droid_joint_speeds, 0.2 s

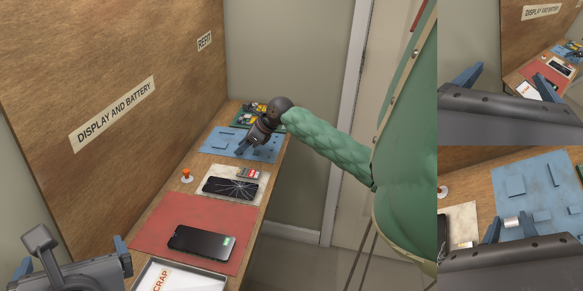R joints -14 3 26 115 27 -68 151, 565 -468 16, 64 6 -77, 9 -100 0, 41. L joints -17 9 13 140 56 -68 136, 534 235 282, 71 -59 -38, -67 -73 -13, 110. Torso joints 930. Base. Camera 192 428 665, 38 -75 -55, -91 -42 -6

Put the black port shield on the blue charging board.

[-0.01, -0.01, 0.00, 0.00, 0.00, 0.01, -0.01, 0.63, 0.00, 0.00, 0.00, 0.00, 0.00, 0.00, 0.00, 0.00, 0.000, 0.000, 0.000, 0.00]
